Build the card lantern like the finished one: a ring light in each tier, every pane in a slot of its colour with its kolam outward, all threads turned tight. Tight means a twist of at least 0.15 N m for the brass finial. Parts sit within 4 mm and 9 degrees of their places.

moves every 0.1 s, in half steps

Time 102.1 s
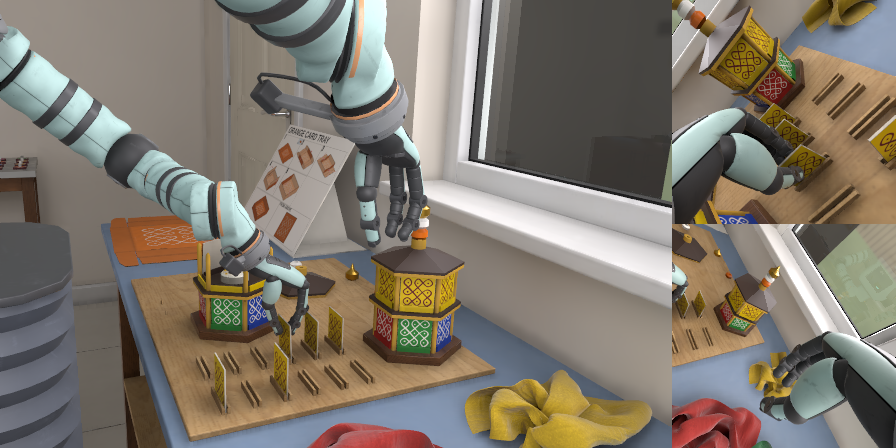C514 R513536389500600500564500577023t513521605i518557605m503557605e469476306 L485590451500600500409500458003t513471604i518455605m504456605e416539499

Lt500496501
Lt500501500m500501500
Lt500496499i500503499m500502499
Lt501492497i500506498m500503498
L498496501t501489496i499507497m500503498
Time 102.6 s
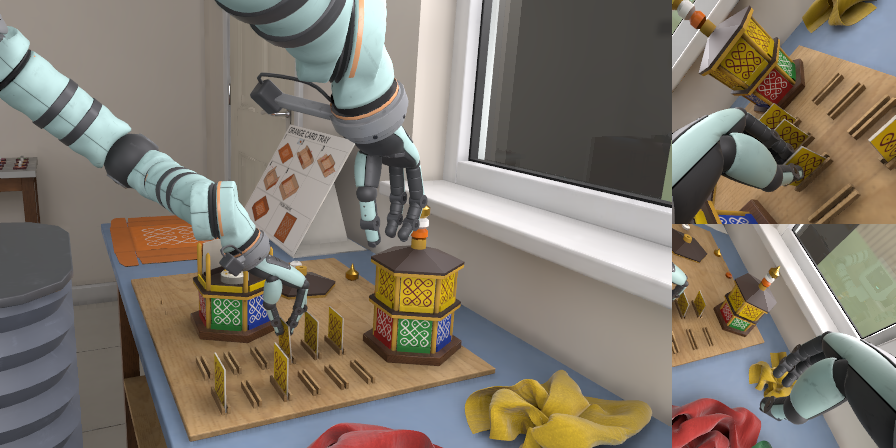C514 R513536389500600500564500577023t513521605i518557605m503557605e469476306 L485590451500600500409500458000t513469605i518458605m504458605e416539499

L498480501m500503498
L498462501502506499500t501489496i499507497m500504498e509482511
L499444506502524499500
L503430512500544500500t501490497
L506412524498562501500
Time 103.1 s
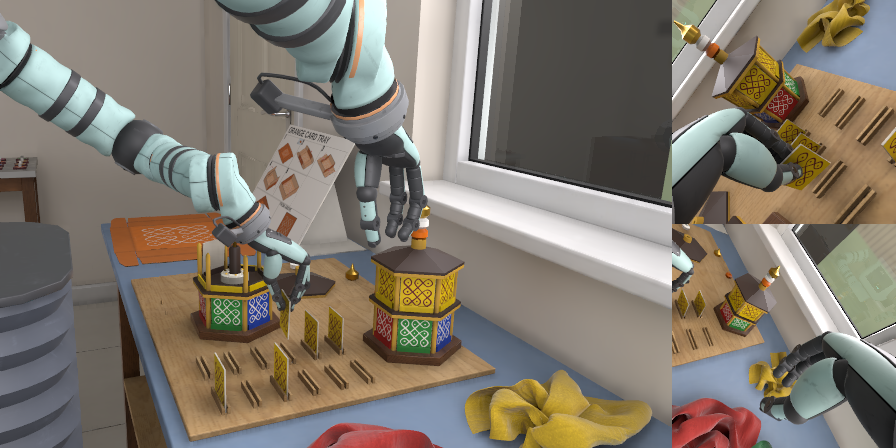C514 R513536389500600500564500577023t513521605i518557605m503557605e469476306 L486579452500600500403501475000t513468604i518458605m503458605e417532506

L510398537498572501500
L507400555500578500500
L502408573500582500500
L494422585498580501500
L485434594498580501500
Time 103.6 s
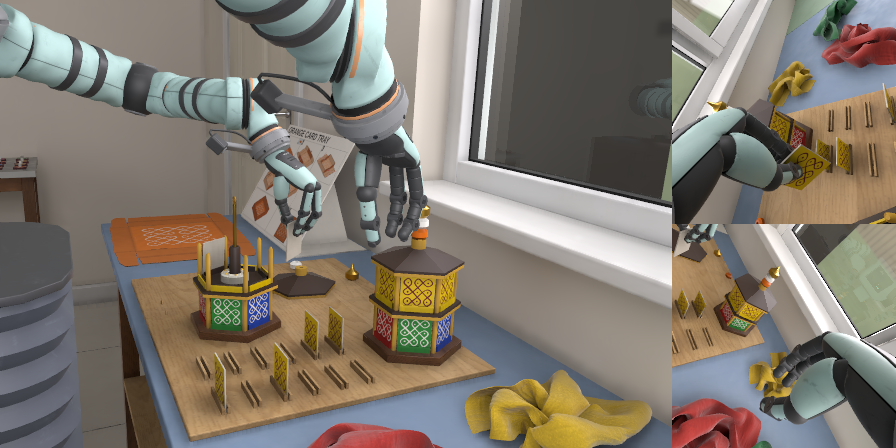C514 R513536389500600500564500577023t513521605i518557605m503557605e469476305 L487555468500600501411499546000t513468604i518458605m503458605e411508527

L467450591497582499500
L444464579497584499500
L422484560497584499500
L410502542498584501500
L423516529498578501500
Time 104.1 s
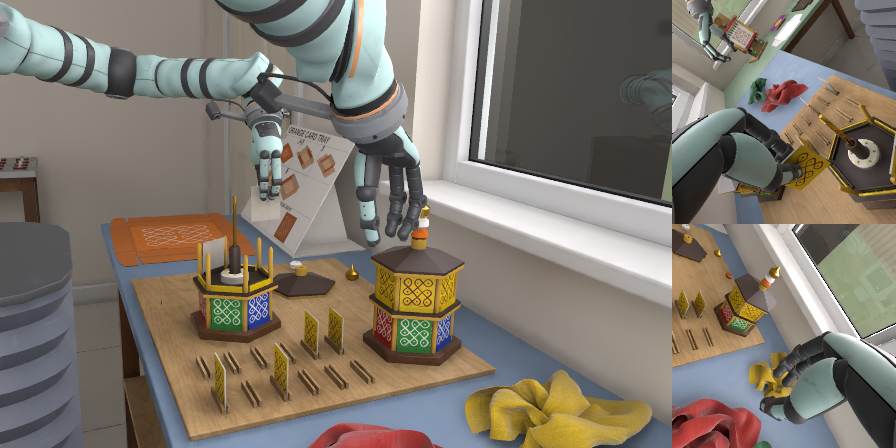C514 R513536389500600500564500577023t513521605i518557605m503557605e469476305 L471548487501600500469501595000t513468604i518458605m503458605e398504535

L445524519499568503500
L468526509499548503500
L488522503501528502500
L496512501501514502500
hold
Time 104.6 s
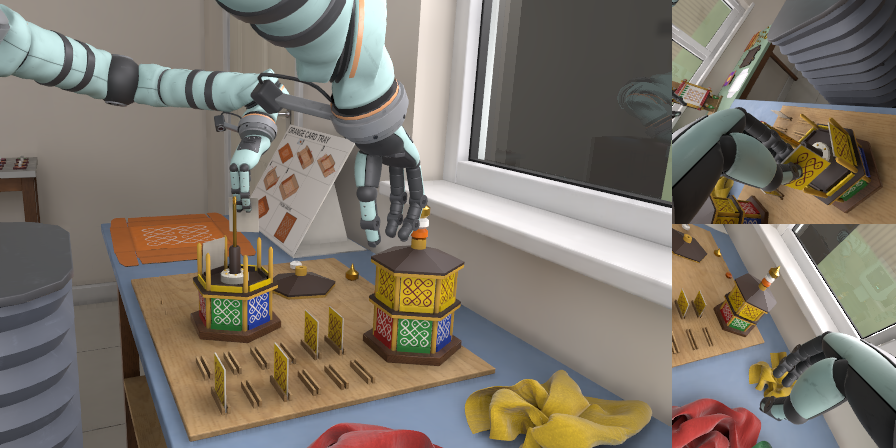C514 R513536389500600500564500577023t513521605i518557605m503557605e469476306 L464554490500600499508501600000t513468604i518458605m503458605e399507534

hold
L495510496
L495526496501500502500
L496544498
L497556499
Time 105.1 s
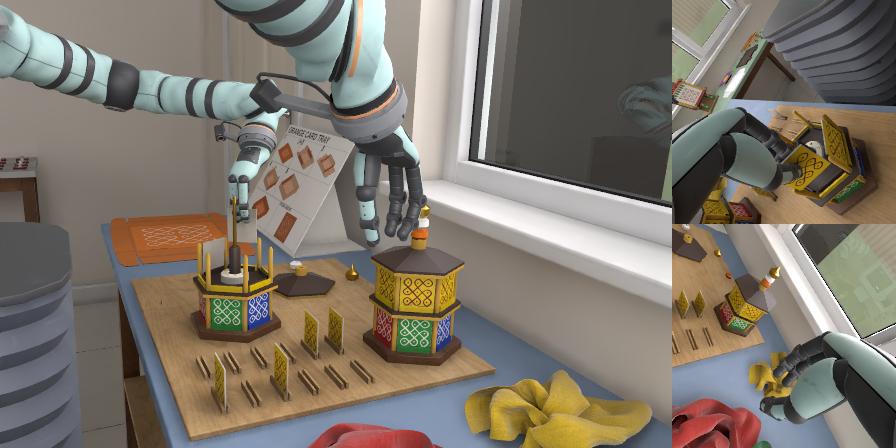C514 R513536389500600500564500577023t513521605i518557605m503557605e469476306 L463560489499600500508501600000t513468604i518458605m503458605e400510533

L497548499
L497534499
L497524499500500500500
L497518499
L497508499
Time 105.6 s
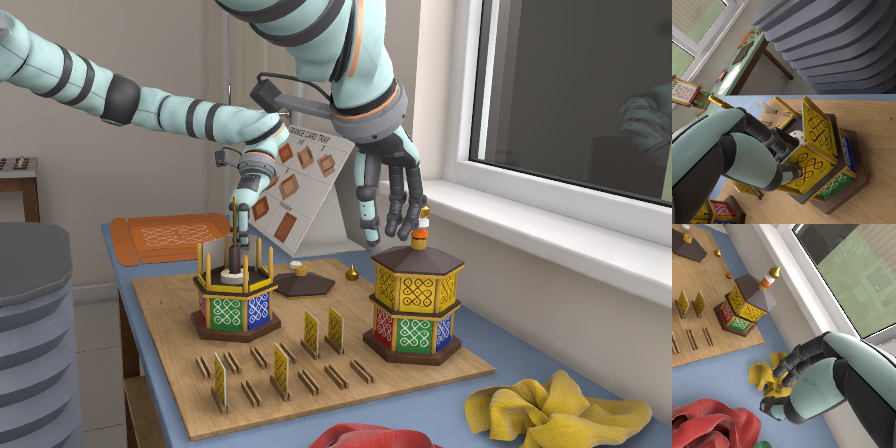C514 R513536389500600500564500577023t513521605i518557605m503557605e469476305 L463570489498600499509501600000t513468604i518458605m503458605e400516531

hold
hold
Lt500495498i500504499m500502499
Lt499500500i500501500m500501500
L497496499t500501500i500499500m500499500
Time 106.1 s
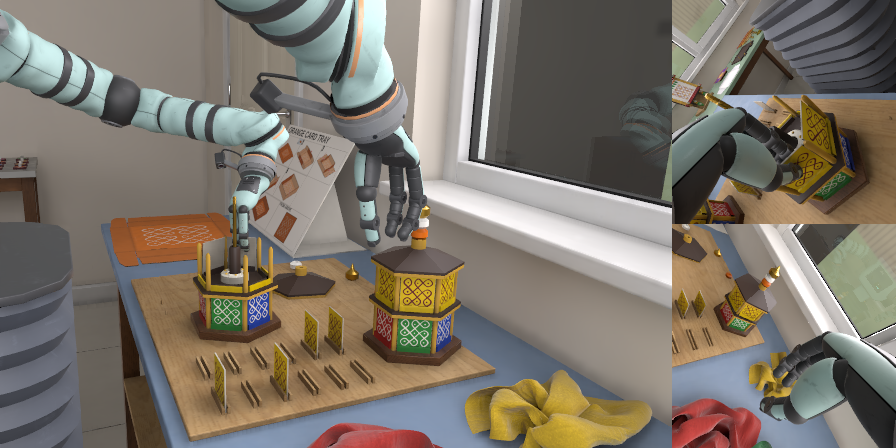C514 R513536389500600500564500577023t513521605i518557605m503557605e469476305 L463571489498600499508501600000t512469604i518458606m503458605e400516531

Lt500501500i500498500m500498500
L498494501t500502500i500495501m500497500
L498490501t500502500i500495500m500497500
L497474499t500508500i500486500m500489500
L500460500500498500500t500509500i500485500m500488500
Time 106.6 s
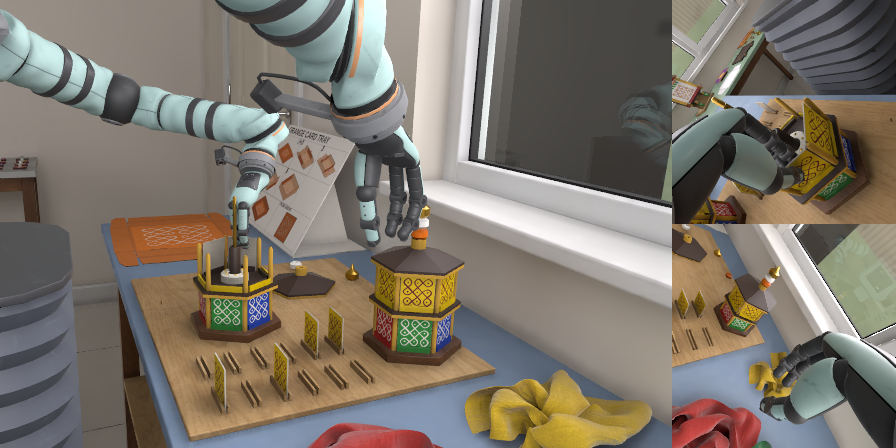C514 R513536389500600500564500577023t513521605i518557605m503557605e469476305 L463568489498600499508501600008t512473605i518454606m503452605e399515531

L508458502500482500500t500506500i500488500
L522464505500464500500t500501500i500494499
L549468509499442498500
L575468508501424497500
L581476492502416499500
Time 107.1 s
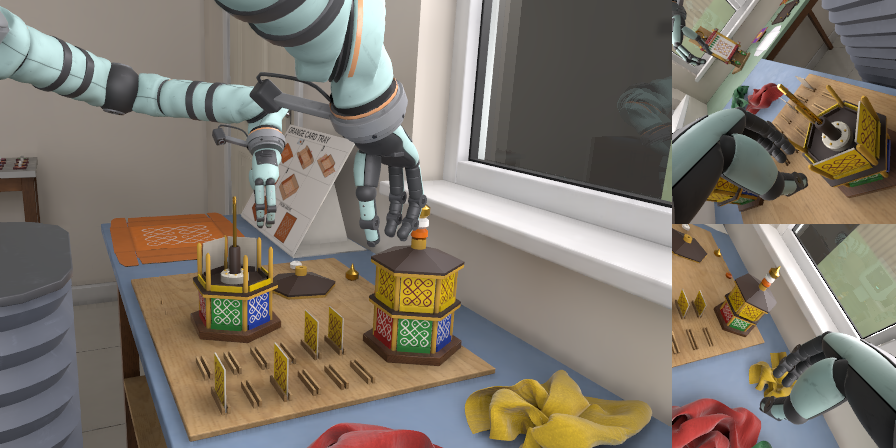C514 R513536389500600500564500577023t513521605i518557605m503557605e469476305 L474559491499600499467500594023t512478605i518443605m503443605e400510533

L577488471502414499500
L566500444502412499500
L552512423501412497500
L540524412501414497500
L532536410501416497500
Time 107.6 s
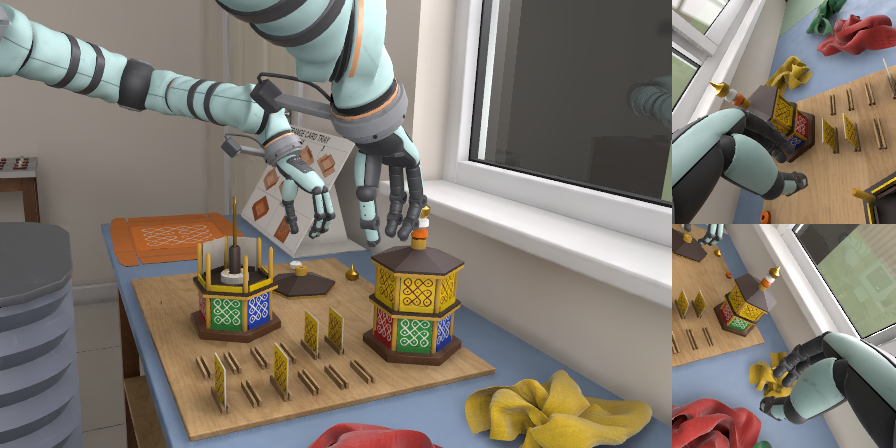C514 R513536389500600500564500577023t513521605i518557605m503557605e469476305 L491561475498600500408498540023t512478605i518443605m503443605e410509527

L522550414501416497500
L512562420502416496500
L505568435502424496500
L500566452502436496500
L495556474502456499500
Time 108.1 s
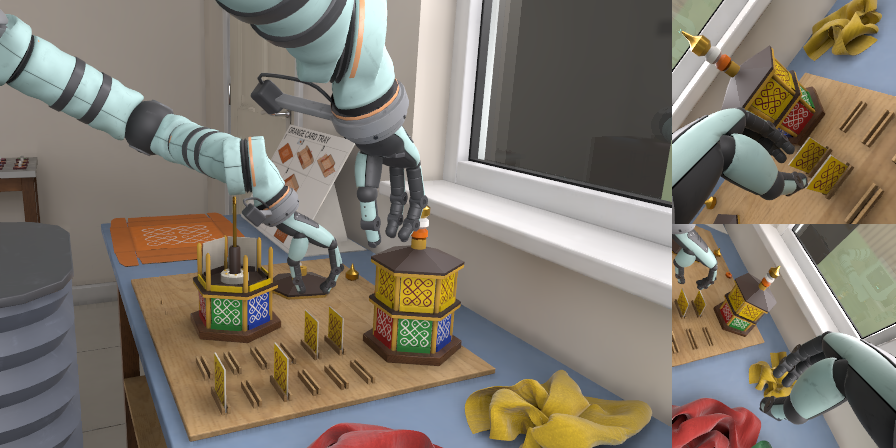C514 R513536389500600500564500577023t513521605i518557605m503557605e469476306 L495578456500600499405500470023t512478605i518443605m503443605e422527505

L495540492502474499500
L496520498502488499500
hold
hold
hold
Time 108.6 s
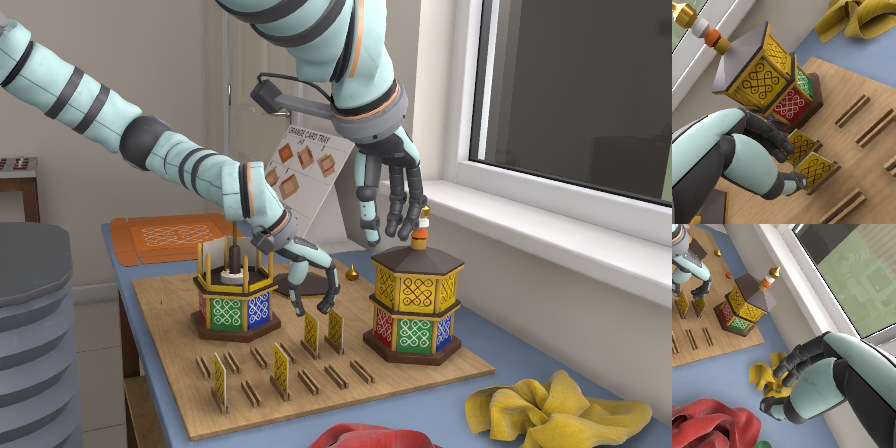C514 R513536389500600500564500577023t513521605i518557605m503557605e469476306 L494584455500600500409500459023t512478605i518443605m503443605e422531500

L498510501t500493500i500504500m500505500
L498522501
L497526502t500494500i500504500m500505500
L497522502t500494500i500504500m500505500
L497512499t500495500i500504500m500505500
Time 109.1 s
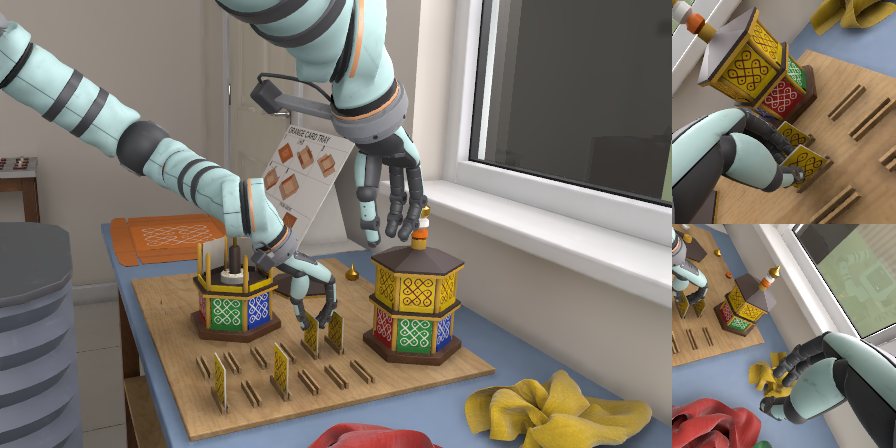C514 R513536389500600500564500577023t513521605i518557605m503557605e469476306 L494590455500600500409500459008t512470605i518448605m503450605e421533499

Lt500494500i500504500m500505500
Lt500494500i500504500m500505500
Li500504500m500505500
L497496502t500498499i500505500m500501499
Li500505500m500500499
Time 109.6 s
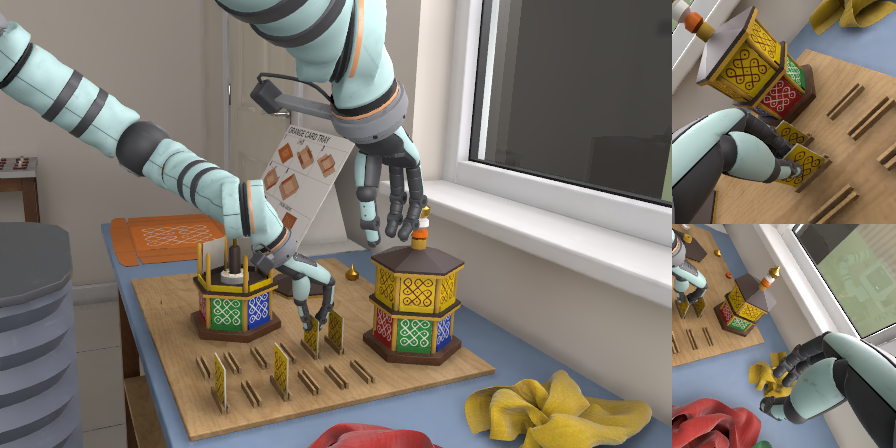C514 R513536389500600500564500577023t513521605i518557605m503557605e469476306 L494590455500600500409500459000t512466605i518454606m503454606e421533498

Lt500496499i500502500m500502499
L498494501t501492498i500502499m500504499
L498478501500502500500t501487496i500504498m500505499
L498460501500508500500t502486495i499506497m501505498
L502440503500524500500i499507497
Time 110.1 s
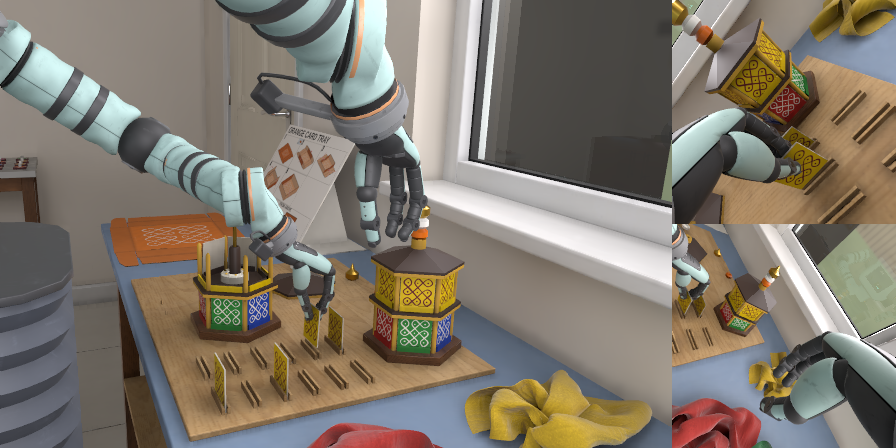C514 R513536389500600500564500577023t513521605i518557605m503557605e469476306 L495584455500600500407500463000t513464605i517454605m504455606e421532500

L507422510500542500500
L515408519500562500500e506426563
L526400528498574501500t501488495
L527402535498582501500
L524410540497586499500
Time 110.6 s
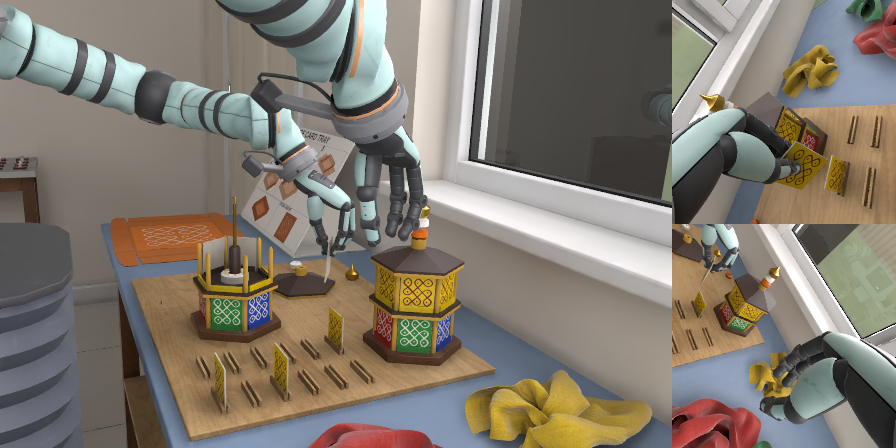C514 R513536389500600500564500577023t513521605i518557605m503557605e469476306 L500560461500600501404499527000t513464605i517454605m504455606e422513515

L511424543497588499500
L501434545497590499500
L482448543497592499500
L461464540497594499500
L441478538497592499500
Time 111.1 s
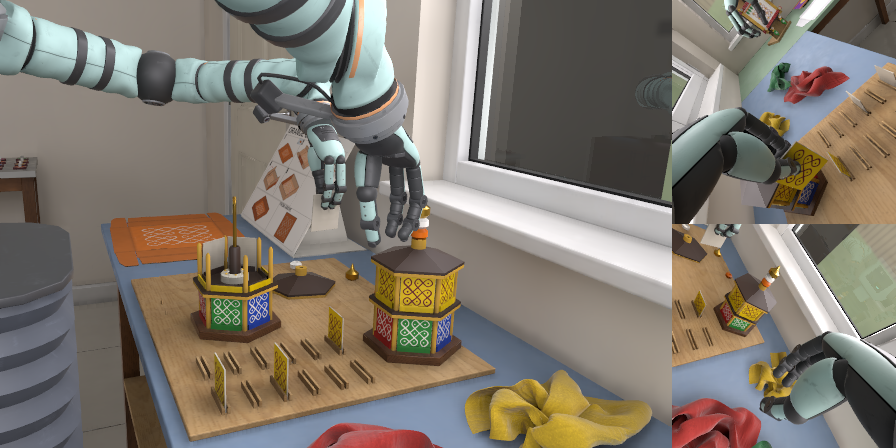C514 R513536389500600500564500577023t513521605i518557605m503557605e469476305 L496547473500600500458501591000t513464605i517454605m504455606e421505520

L427488538498590501500
L420498535498590501500
L421506533498590501500
L434514527501592502500
L447520521501592502500
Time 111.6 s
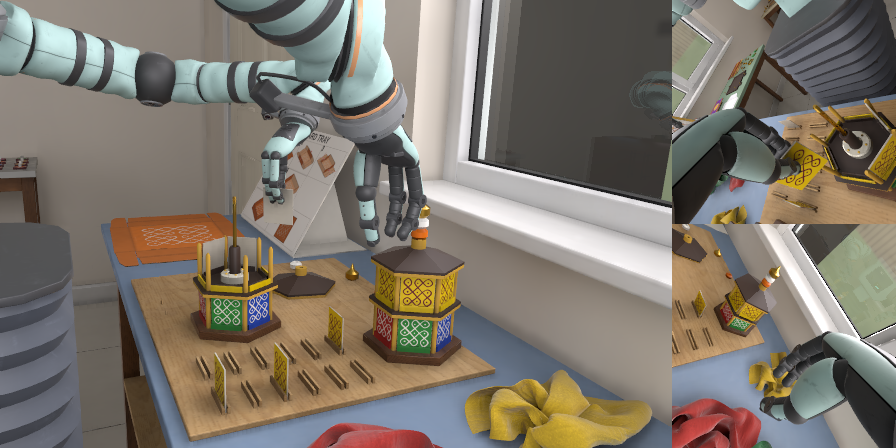C514 R513536389500600500564500577023t513521605i518557605m503557605e469476305 L478548481501600499541501591000t513464605i517454605m504455606e419505521

L463522512499584503500
L478524507501572502500
L488522503501550502500
L494518502501530502500
hold
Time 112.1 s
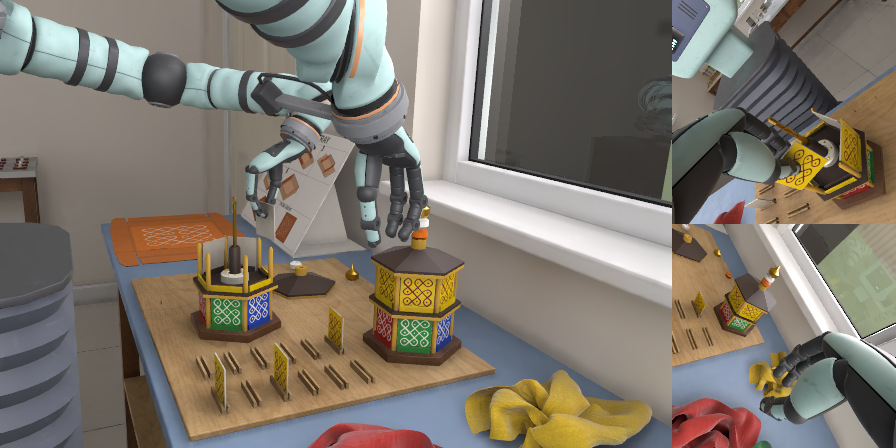C514 R513536389500600500564500577023t513521605i518557605m503557605e469476305 L474554483499600499579502561000t513464605i517454605m504455606e425505515

Lt500489496
hold
hold
L497502502498506501500
L497504502498512501500
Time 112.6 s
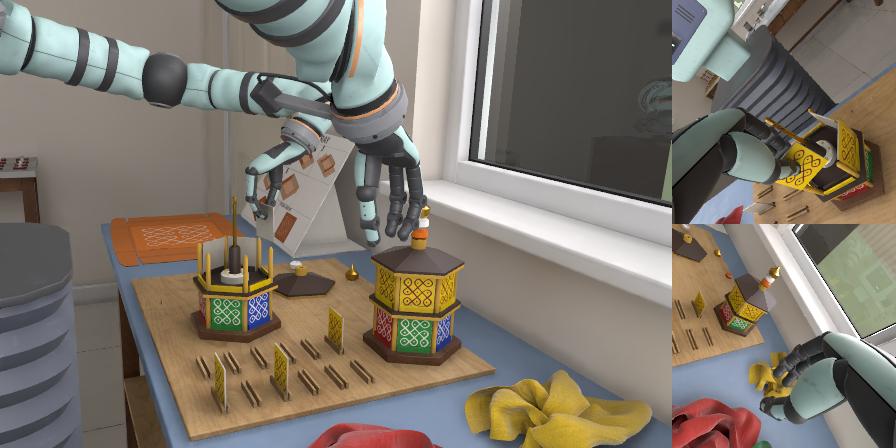C514 R513536389500600500564500577023t513521605i518557605m503557605e469476305 L474555483498600498581503558000t513464605i517454605m504455606e426505514

L497506502497514499500
L497512502497514499500
L496528501498518501500
L496540501500524500500
L496544501500526500500
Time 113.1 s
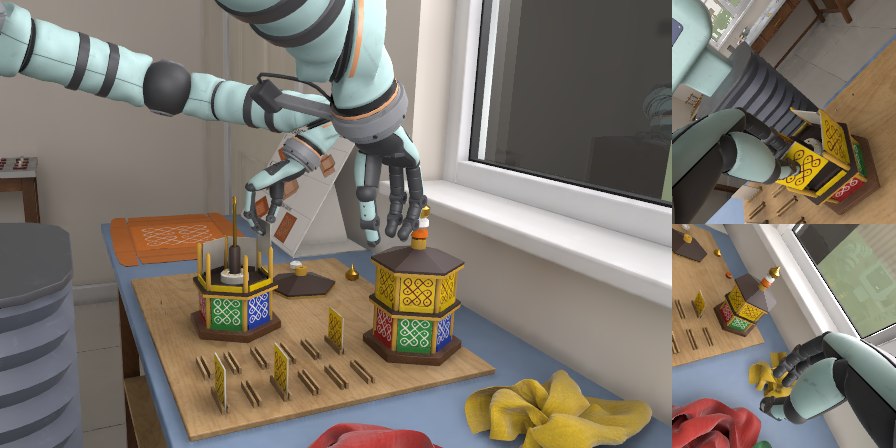C514 R513536389500600500564500577023t513521605i518557605m503557605e469476305 L474562483497600497590504543000t513464605i517454605m504455606e428509510

L497542499500522500500
L498530501500514500500e508512480
L497520502e505504490
L497516502e502506492
L497512499
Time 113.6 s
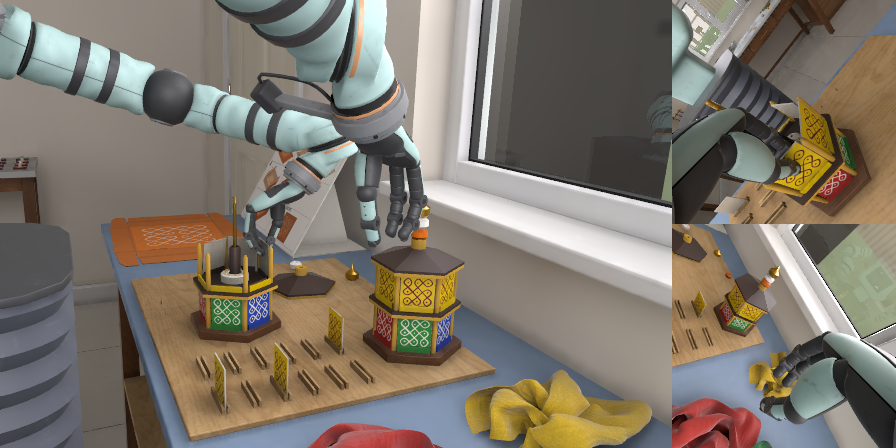C514 R513536389500600500564500577023t513521605i518557605m503557605e469476305 L474570483496600497594505534000t513464605i517454605m504455606e430512506

L497506499
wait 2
Lt500494498i500504499m500503499
L497496502t500499500i500501500m500501500
Lt500501500i500499500m500499500
Lt500501500i500498500m500498500
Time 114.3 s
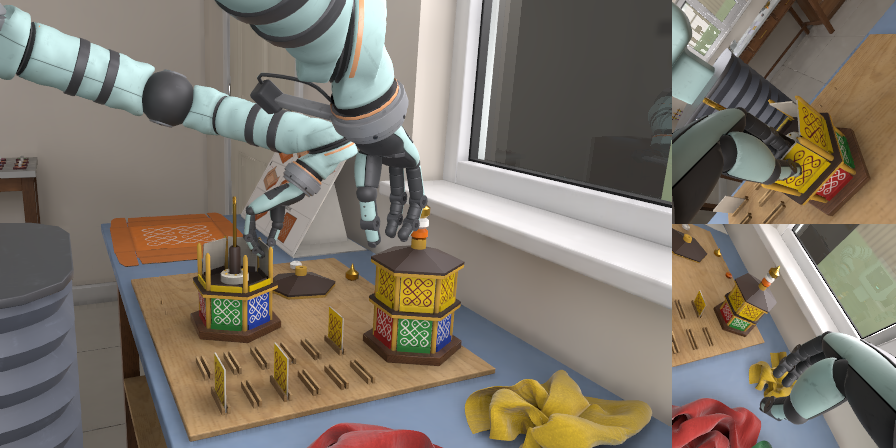C514 R513536389500600500564500577023t513521605i518557605m503557605e469476305 L474571483496600497594504534000t512466605i517453606m504454606e430513505

L497496499t500502500i500497500m500497500
L497492499500498500500t500503500i500497500m500497500
L496476501500484500500t500509500i500492500m500492500
L496462501501470497500t500511500i500491500m500491500
L498464501501460497500i500494500
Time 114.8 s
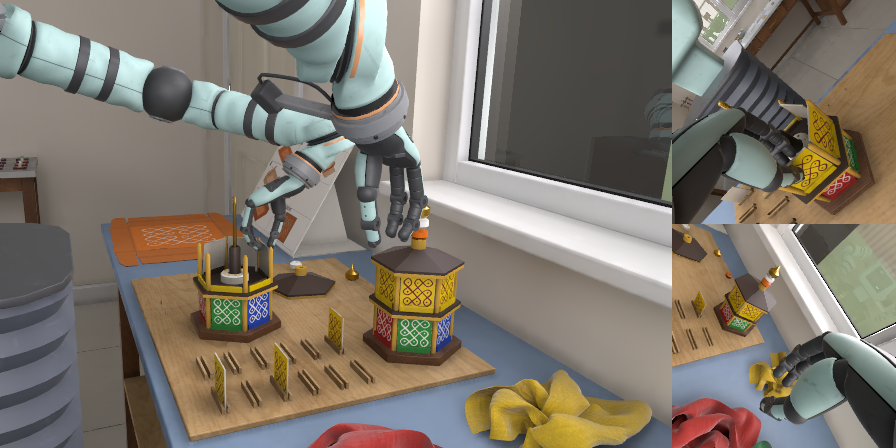C514 R513536389500600500564500577023t513521605i518557605m503557605e469476305 L474567483498600497589503545015t512473605i517445606m504446606e428511509

L502472496500450500500t500505499m500497499
L513474484498436501500
L526472471499422498500
L540474459500416500500
L550478448500416500500
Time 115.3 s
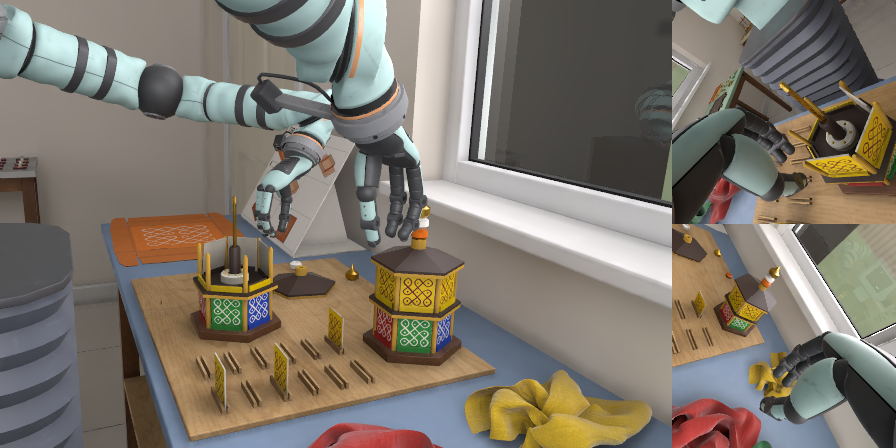C514 R513536389500600500564500577023t513521605i518557605m503557605e469476305 L478560478500600497552503586023t512478604i517443606m504443605e423510515

L556480439499414498500
L557484434501416497500
L548486430502416499500
L534490428501414497500
L514494426501412497500
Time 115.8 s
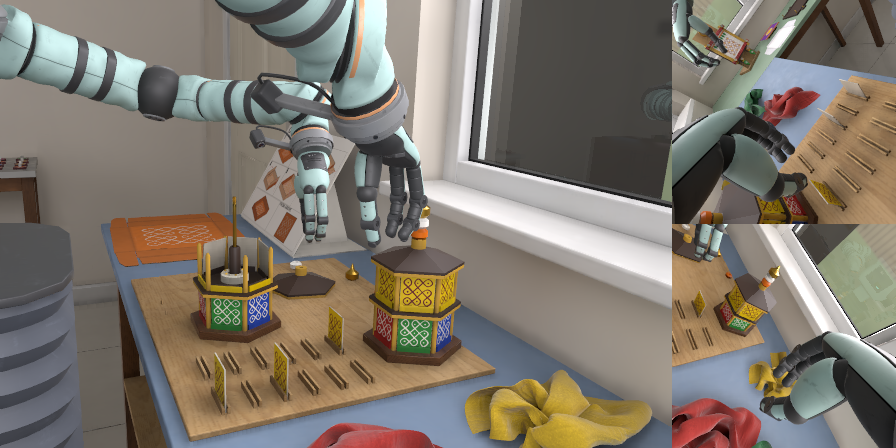C514 R513536389500600500564500577023t513521605i518557605m503557605e469476305 L494556459501600500466501594023t512478604i517443606m504443605e423511515

L497498426499414498500
L481506424499414498500
L472514425500414500500
L474522428497414499500
L478532433497414499500
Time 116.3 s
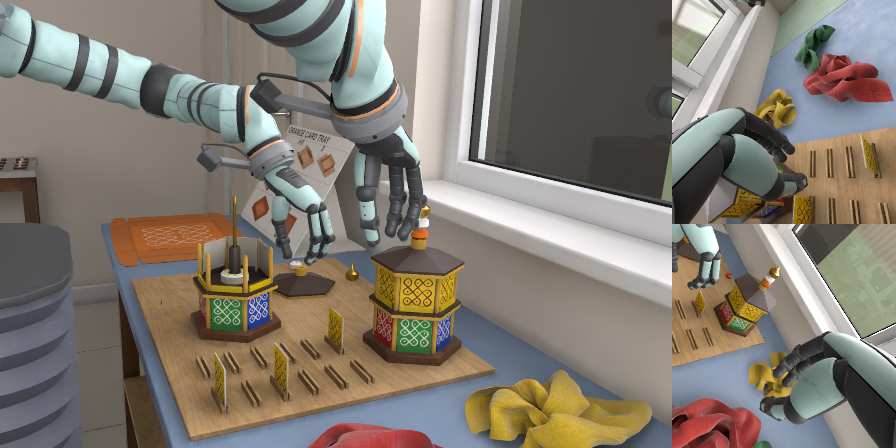C514 R513536389500600500564500577023t513521605i518557605m503557605e469476305 L490559440501600501412500547023t512478604i517443606m504443605e427511510

L479548439499414498500
L483564449500416500500
L489574464500426500500
L491578479502438499500
L495562492502456499500
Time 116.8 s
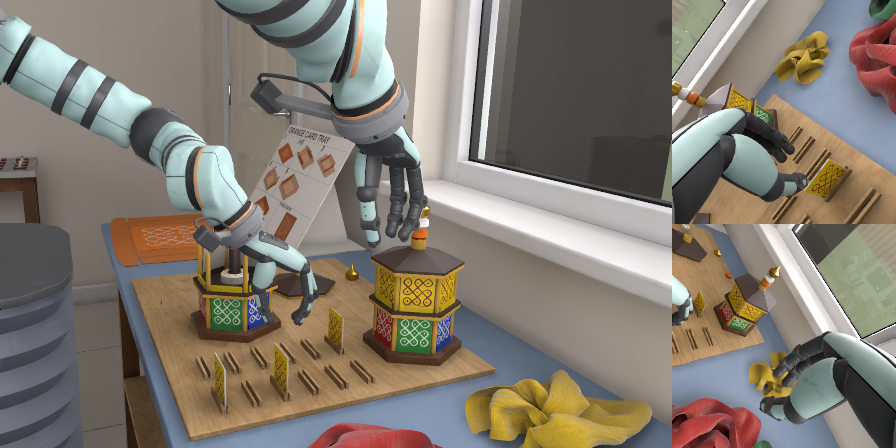C514 R513536389500600500564500577023t513521605i518557605m503557605e469476306 L486578426501600500405501469023t512478604i517443606m504443605e430528487

L494544499500474500500
L497522502
L497506502
hold
hold
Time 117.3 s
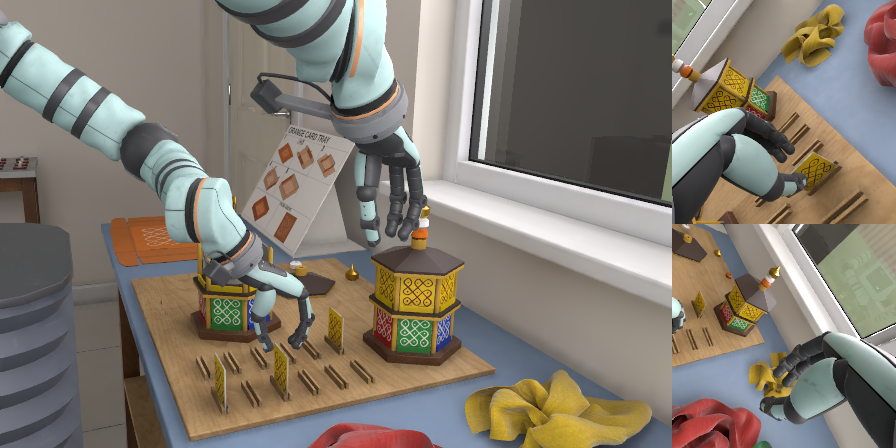C514 R513536389500600500564500577023t513521605i518557605m503557605e469476306 L486584426500600500409501459023t512478604i517443606m504443605e429532482

L497510499t500498500i500504499m499502500
L497522499t500496500i500506499m499504500
L498524501500498500500t500496500i500505500m500504500
L497520502t500496500i500504500m500505500
L497512502t500497500i500504500m500505500
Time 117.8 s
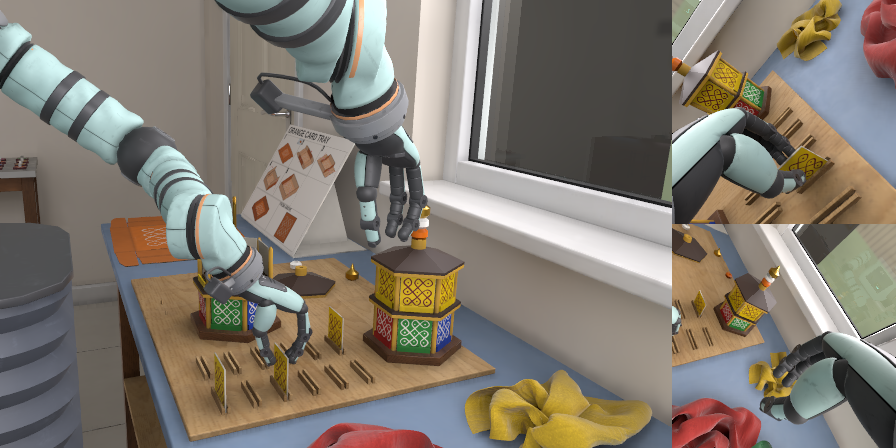C514 R513536389500600500564500577023t513521605i518557605m503557605e469476306 L486589426500600500409500458014t513474604i517449605m503448605e428534481

Lt500497500i500505500m500505500
Lt500497500m500505500
Lt500496500i500504500m500505500
Lt500496500i500505500m500505500
Lt500496500i500505500m500504500
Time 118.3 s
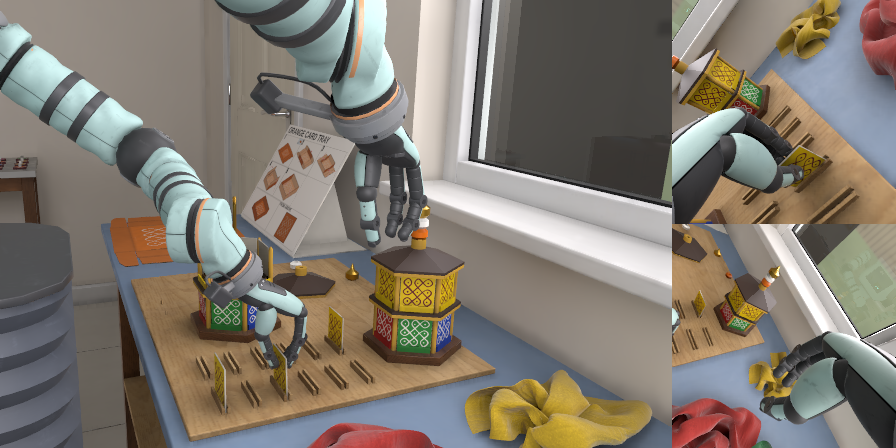C514 R513536389500600500564500577023t513521605i518557605m503557605e469476306 L486590426500600500409500458002t513469604i517455605m503455605e428534481

Lt500496500m500503500
L498494501t500498499i500502499m500501499
L498476501t501494498i500504498m500502499
L497456502t501490496i500506497m500503498e509484511
L491434515t501490496e508478523
